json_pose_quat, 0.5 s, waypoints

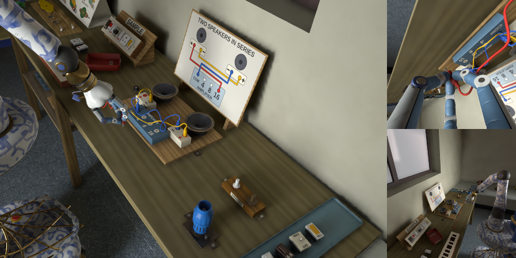R 322 -346 144, 40 -38 -83, 88 -9 47, 8, tips 0 -12 147, 12 3 145, -11 4 145. Base. Camera -258 -992 850, 64 41 -65, 59 -80 8
{"arm": {"position": [0.322, -0.346, 0.144], "rotation": [0.288, 0.737, 0.610, 0.034], "gripper": 0.008, "thumb": [0.000, -0.012, 0.147], "index": [0.012, 0.003, 0.145], "middle": [-0.011, 0.004, 0.145]}, "base": [0.000, 0.000, 0.000]}

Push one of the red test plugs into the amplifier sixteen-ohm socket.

{"arm": {"position": [0.408, -0.396, 0.133], "rotation": [0.324, 0.755, 0.552, 0.139], "gripper": 0.000, "thumb": [0.000, -0.010, 0.146], "index": [-0.001, 0.001, 0.138], "middle": [0.000, 0.001, 0.139]}}
